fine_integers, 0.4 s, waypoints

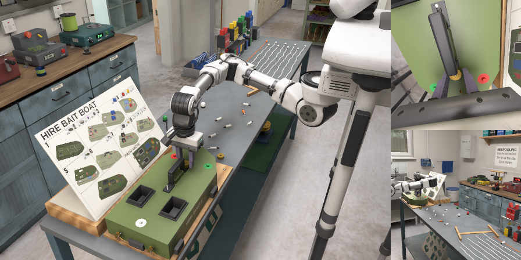R 591 278 99, 0 0 -100, 100 1 0, 33. Base. Camera 163 1028 790, 39 -74 -55, -89 -45 -2
59131,27805,9938,22116,22287,9,3252,0,0,0

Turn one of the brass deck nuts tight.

59303,27873,9904,14087,28037,-22,2453,-3,-48,-2
